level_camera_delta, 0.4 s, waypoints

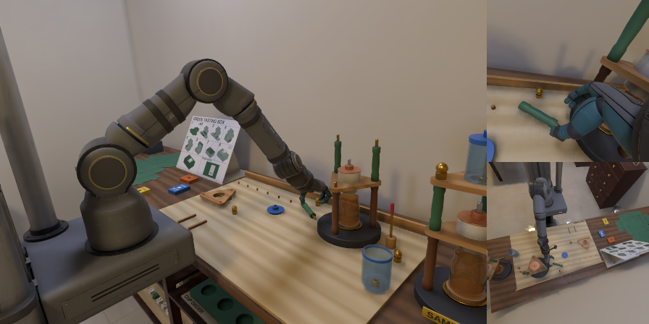R 186 414 870, -7 89 45, 99 0 16, 48, tips 13 9 104, 17 69 105, 4 70 105. Base. Camera 492, -2 30 95, 100 8 0

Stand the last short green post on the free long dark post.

R504507496503501500499t500501500i500500500m500500500 B500500500
